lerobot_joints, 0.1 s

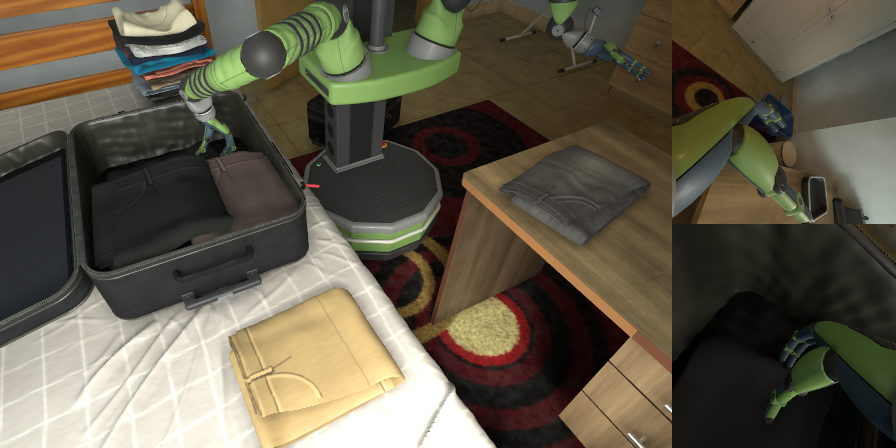R joints 39 67 -77 119 -97 -65 -66, 16 -669 56, 0 -42 -91, 0 91 -42, 70, tips 15 -3 144, 23 84 143, 6 81 144. L joints -4 26 -37 137 5 -58 104, 602 493 351, 99 -6 -11, -1 -90 43, 118, tips 15 27 141, 23 -110 144, 6 -110 144. Torso joints 378. Camera 1287 -835 935, -63 32 -71, 46 89 0
{"right_j1.pos": 39.1, "right_j2.pos": 66.8, "right_j3.pos": -77.0, "right_j4.pos": 119.2, "right_j5.pos": -97.0, "right_j6.pos": -64.7, "right_j7.pos": -65.9, "right_grip.pos": 60, "right_thumb_x.pos": 14.9, "right_thumb_y.pos": -2.7, "right_thumb_z.pos": 144.4, "right_index_x.pos": 22.8, "right_index_y.pos": 84.4, "right_index_z.pos": 142.9, "right_middle_x.pos": 6.2, "right_middle_y.pos": 80.8, "right_middle_z.pos": 143.7, "left_j1.pos": -4.1, "left_j2.pos": 26.1, "left_j3.pos": -36.5, "left_j4.pos": 136.6, "left_j5.pos": 4.7, "left_j6.pos": -57.7, "left_j7.pos": 103.6, "left_grip.pos": 100, "left_thumb_x.pos": 15.1, "left_thumb_y.pos": 27.5, "left_thumb_z.pos": 140.9, "left_index_x.pos": 23.1, "left_index_y.pos": -110.2, "left_index_z.pos": 143.8, "left_middle_x.pos": 6.1, "left_middle_y.pos": -110.3, "left_middle_z.pos": 143.7, "t1.pos": 378.2}

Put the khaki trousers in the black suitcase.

{"right_j1.pos": 39.1, "right_j2.pos": 66.7, "right_j3.pos": -77.0, "right_j4.pos": 119.5, "right_j5.pos": -97.0, "right_j6.pos": -64.7, "right_j7.pos": -66.1, "right_grip.pos": 61, "right_thumb_x.pos": 14.8, "right_thumb_y.pos": -2.3, "right_thumb_z.pos": 144.7, "right_index_x.pos": 22.8, "right_index_y.pos": 83.4, "right_index_z.pos": 143.9, "right_middle_x.pos": 5.9, "right_middle_y.pos": 83.3, "right_middle_z.pos": 143.2, "left_j1.pos": -4.2, "left_j2.pos": 26.1, "left_j3.pos": -36.5, "left_j4.pos": 136.6, "left_j5.pos": 4.7, "left_j6.pos": -57.7, "left_j7.pos": 103.6, "left_grip.pos": 100, "left_thumb_x.pos": 15.1, "left_thumb_y.pos": 27.5, "left_thumb_z.pos": 140.9, "left_index_x.pos": 23.2, "left_index_y.pos": -110.2, "left_index_z.pos": 143.8, "left_middle_x.pos": 6.1, "left_middle_y.pos": -110.3, "left_middle_z.pos": 143.7, "t1.pos": 378.2}
